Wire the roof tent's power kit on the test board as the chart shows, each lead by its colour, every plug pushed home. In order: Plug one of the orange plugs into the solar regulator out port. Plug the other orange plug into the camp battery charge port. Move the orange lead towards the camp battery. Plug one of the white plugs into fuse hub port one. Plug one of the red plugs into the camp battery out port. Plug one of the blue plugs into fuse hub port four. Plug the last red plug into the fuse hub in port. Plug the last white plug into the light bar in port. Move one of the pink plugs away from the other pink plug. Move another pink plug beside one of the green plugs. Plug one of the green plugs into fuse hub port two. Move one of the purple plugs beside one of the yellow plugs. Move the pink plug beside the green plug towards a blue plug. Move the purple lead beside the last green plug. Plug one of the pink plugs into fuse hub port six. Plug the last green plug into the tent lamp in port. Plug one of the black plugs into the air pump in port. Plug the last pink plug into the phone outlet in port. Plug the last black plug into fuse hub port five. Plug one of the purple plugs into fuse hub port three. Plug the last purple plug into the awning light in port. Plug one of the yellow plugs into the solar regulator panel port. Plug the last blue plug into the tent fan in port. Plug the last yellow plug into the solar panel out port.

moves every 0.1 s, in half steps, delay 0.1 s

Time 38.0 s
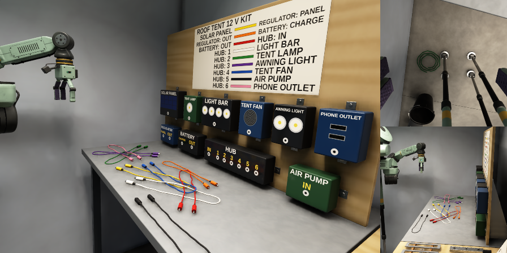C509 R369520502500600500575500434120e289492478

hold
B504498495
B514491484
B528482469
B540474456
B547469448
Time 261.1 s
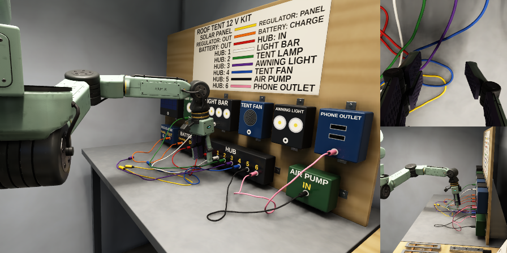C509 R511562460513599511563500423053e414503425

R382510544497486503500e421506473
R388512565497484503500e437510477
R395512575496484501500e451514481
R399512580498484501500e462516486
R399512582499484502500e472514490
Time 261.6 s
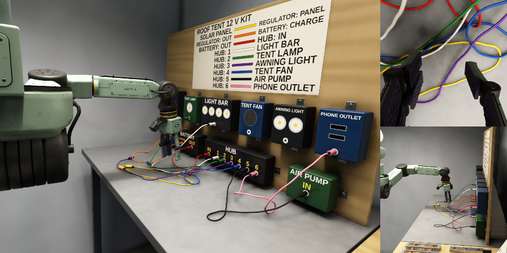C509 R482565474511599510573499432053e398506419

R402510584499484502500e479512492
R404510583501484502500e487514498
R402512584501484502500e492518500
R400512584501486502500e499518504
R404510583501486502500e509518510
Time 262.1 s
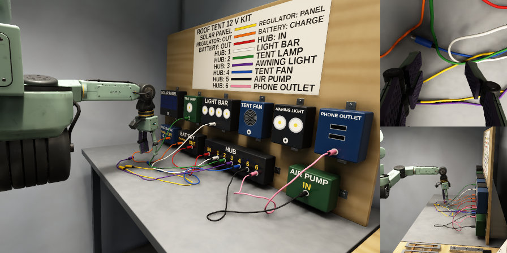C509 R456568495508599510582499443053e395510419

R411508579501488502500e516518512
R421508570501490502500e520516513
R435508555501494502500e523512514
R455506538
R474502524502498501500
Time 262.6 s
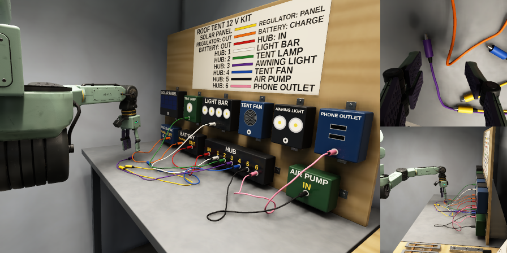C509 R437570511507599510586499449053e399514422

R491500513
hold
R502500501
hold
R499502498500500500470
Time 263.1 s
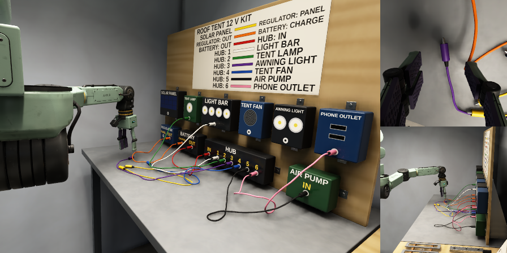C509 R433570515506599511587500450053e401515423

R499510496500496500500
R500522494500490500500
R500536494500482500500
R500544494500476500500
R497542497500482500500
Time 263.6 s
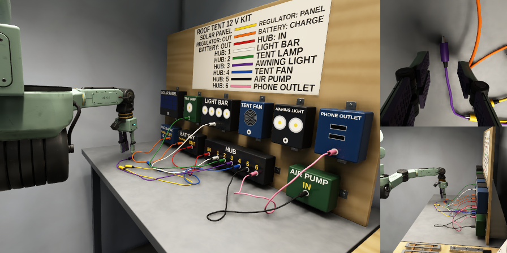C509 R433576514505599511591500458026e398517422

R499536498500492500500
R500524500e500504500
R502514499500500500476
R502504499
R506504498
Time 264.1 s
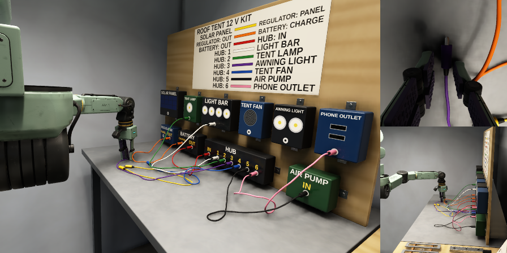C509 R433582513504599512593500464022e398519422

hold
R504502499
hold
hold
hold
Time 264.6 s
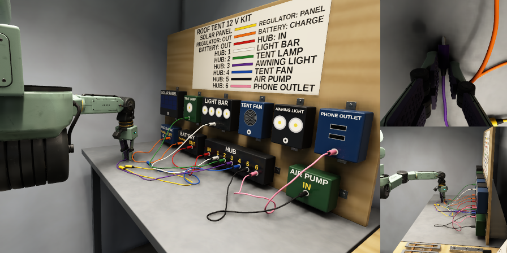C509 R434582513504599512593500464011e398519422

hold
R502482499
R502458499
R500418500500502500500
R498390499500504500500e512448497
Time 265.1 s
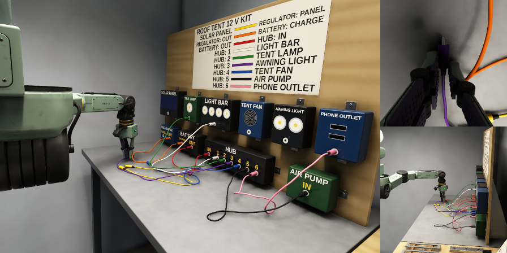C509 R434579513504599512593500464011e398518422

R495372491500506500500e510436493
R491372478500508500500e500436485
R480382454500510500500e471438467
R472400427498510501500e445444448
R475424401498510501500e426452432
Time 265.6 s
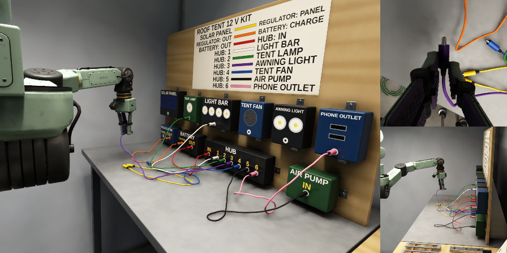C509 R431546506505599512590501457011e393500414

R489440386498510499500e423460425
R515446381498510499500e435480436
R539442384498510499500e457488454
R560442392496512499500e477502478
R567440396496512499500e490496488
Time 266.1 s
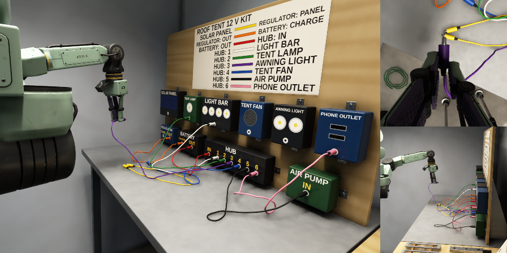C509 R432531481506599512587501450011e380494401

R571444402498512501500e499496498
R575444402498512501500e508496506
R584450402498512499500e519494515
R590460404498512499500e527492521
R598474410498512499500e539494532
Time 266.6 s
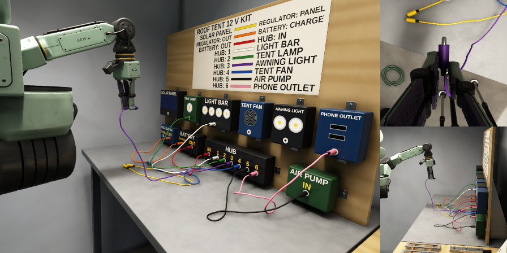C509 R451516455507599511581501442011e380492400

R607486412498514499500e550498543
R612502421498512499500e560500549
R615512424498512499500e572502554
R618516427498512499500
R619518429499512498500e589496547
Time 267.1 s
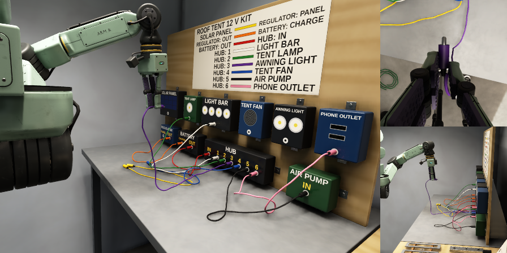C509 R481514431508599509574501432011e398490413

R617520432499512498500e594494541
R619520431499512498500e606498539
R621522437499512498500e612496533
R622526447499510498500e613494523
R627532462499510498500e617494515
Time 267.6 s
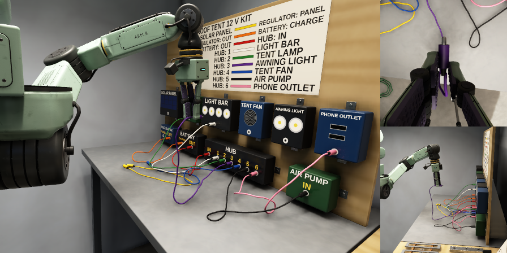C509 R511519414508599508566501425011e425488421

R631538478499510498500e617502509
R627542500499510498500e612510504
R627546514501508498500e611518500
R628544529501508498500e607522495
R622540539501506498500
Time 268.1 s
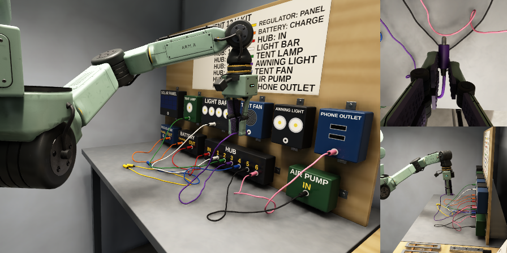C509 R544529412508599507560500420011e455491422

R605530546501504498500
R585520546
R557510537
R533504526
R515502516
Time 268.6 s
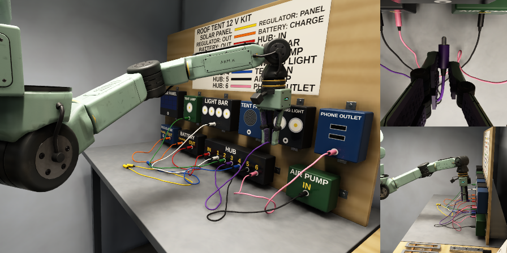C509 R566535421509599506558500418011e473496419

R504500507501500498500
Re494492500
hold
R500500500
hold
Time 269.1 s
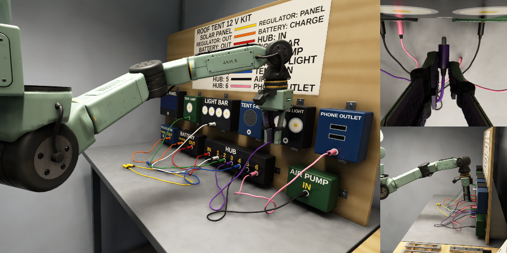C509 R567535423510599507558500418011e473495418

R502500501
R507498504
R513500509
R515500510
R515500510
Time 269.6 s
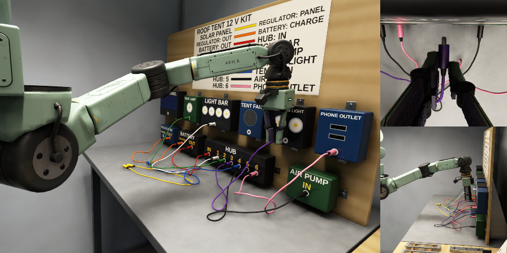C509 R569535424510599507558500418011e475496417

R515500510
R514500511
R513500509501500498500
R511500507503502497500
R513500509505502494500
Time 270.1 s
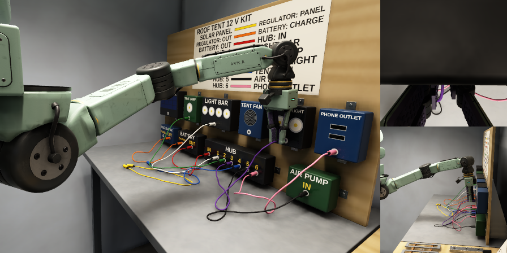C509 R572535426510599507557500418011e479497416

R515500510
R515500510502500493500
hold
R510498505503500495500
hold
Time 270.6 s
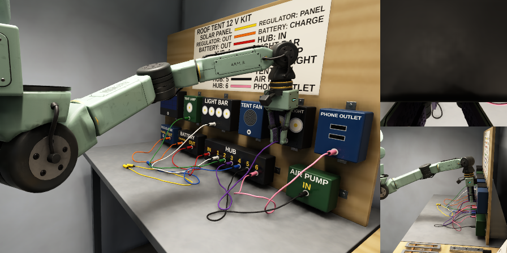C509 R573535427511599508557500418011e479497416

R510498505503500495500
hold
hold
R505500503501500498500
R500500500500500500512
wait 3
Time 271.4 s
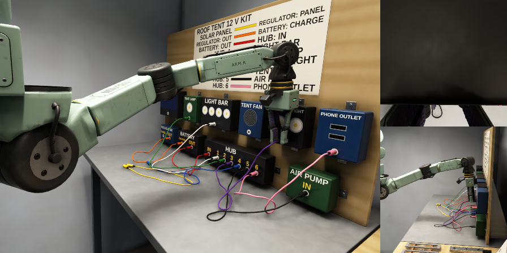C509 R573535427511599508557501418015e479497416

hold
hold
R498498499
R489486493501500498500
R476472484503500495530e469478507
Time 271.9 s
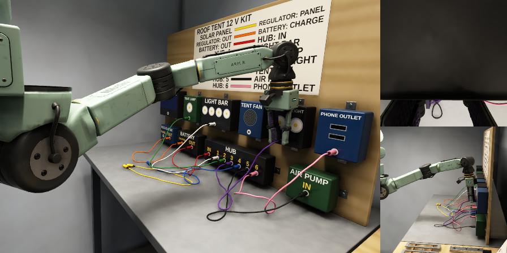C509 R572534426512599509557500418023e478497416

R448464465501492498500e443468513
R421468451500482500500e425466516
R401488454498466501500
R393510471498452501500e414504528
R398526493497442503500e421518528
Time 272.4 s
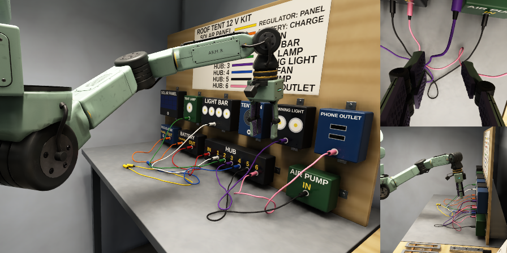C509 R555529418512599512571500429049e463490420

R403534504497438503500e422510519
R408536513497436503500e424500510
R413538516497436503500e428496505
R418538518498436501500
R420538520498436501500
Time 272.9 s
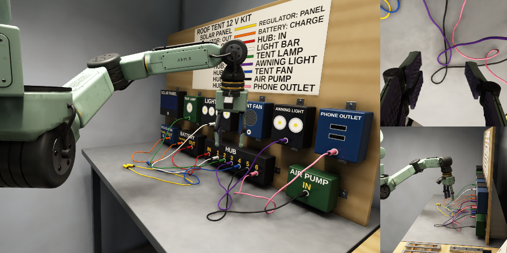C509 R531538419504599515597500477053e442492424

R420538520497434503500
R422538519497434503500e438496494
R424538517498436501500e439512497
R422536517500436500500e436532502
R420538518498436501500
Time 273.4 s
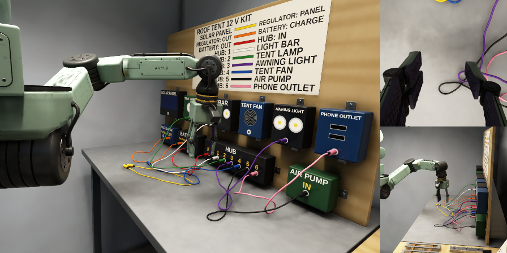C509 R511548424496599513594500534053e425493424

R420538518498436501500
R416540519498436501500
R412542520498436501500
R410542521500440500500e422506471
R408544519500442500500e421506465
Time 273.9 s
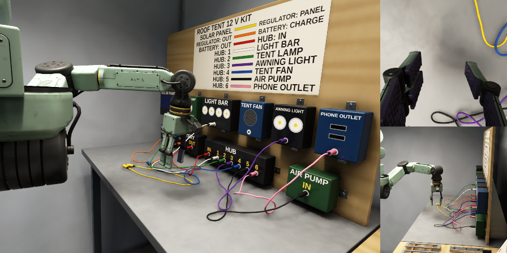C509 R489558429490599508560500580053e407499421

R416540519500452500500e430510467
R428536517500460500500e439514470
R449524511500478500500e460510478
R466514506498490501500
R485506505
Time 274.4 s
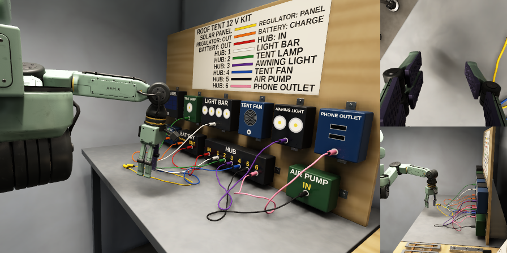C509 R471567433488599504530500595053e390501413

hold
R500500500
hold
R500500500
B501504500
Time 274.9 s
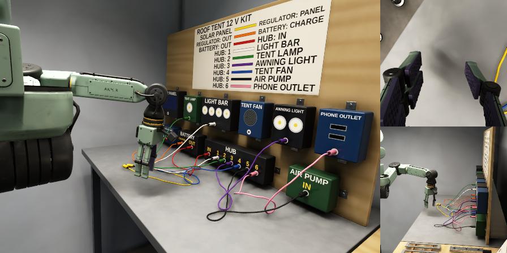C509 R469567433488599503529500596053e389502412

B502509500
B504516500
B505522500
B506528500
B507532501
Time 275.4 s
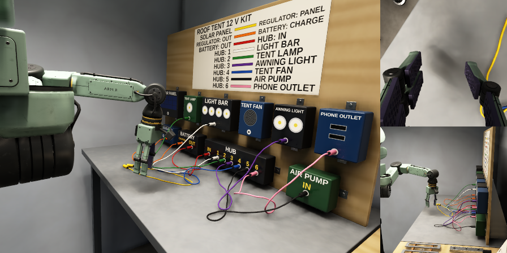C509 R467567440488599503529500596053e386502418

B508536501
B509539500
B510542500
B510544500
B509543501
